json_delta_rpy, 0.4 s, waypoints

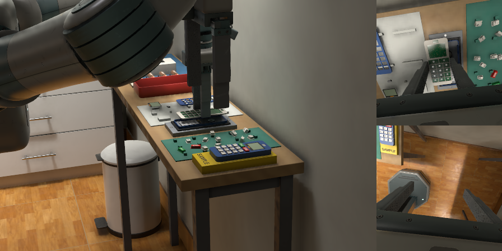R 417 -363 255, 0 0 -100, 0 -100 0, 128. L 577 157 40, 0 0 -100, -1 -100 0, 55. Camera 93 -1325 555, 27 90 -34, 95 -30 -3

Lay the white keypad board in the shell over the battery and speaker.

{"right": {"position": {"x": -0.2, "y": 0.3, "z": 0.0}, "rotation": {"roll": 0.0, "pitch": 0.0, "yaw": -0.2}}, "left": {"position": {"x": -12.6, "y": -24.6, "z": -4.9}, "rotation": {"roll": -0.4, "pitch": 0.1, "yaw": -0.6}, "grip": 0.40}}
